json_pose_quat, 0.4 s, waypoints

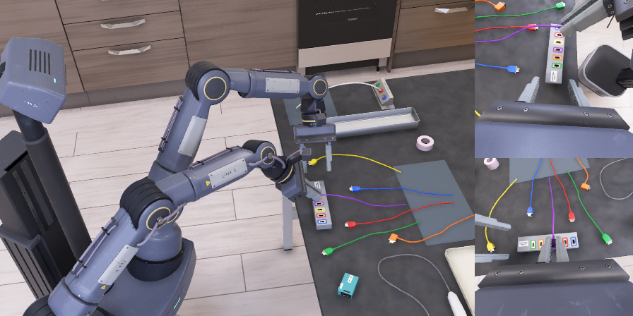R 417 418 80, 54 36 -76, 51 -86 -5, 8. L 374 525 65, 29 -49 -82, -86 -51 0, 56. Camera 790 -529 1204, -39 61 -69, 88 48 -7
{"right": {"position": [0.417, 0.418, 0.080], "rotation": [0.113, -0.907, -0.241, -0.326], "gripper": 0.008}, "left": {"position": [0.374, 0.525, 0.065], "rotation": [0.148, 0.831, -0.470, 0.257], "gripper": 0.056}}

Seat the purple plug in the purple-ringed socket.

{"right": {"position": [0.415, 0.419, 0.071], "rotation": [0.089, -0.905, -0.246, -0.334], "gripper": 0.000}, "left": {"position": [0.376, 0.521, 0.048], "rotation": [0.141, 0.832, -0.475, 0.250]}}
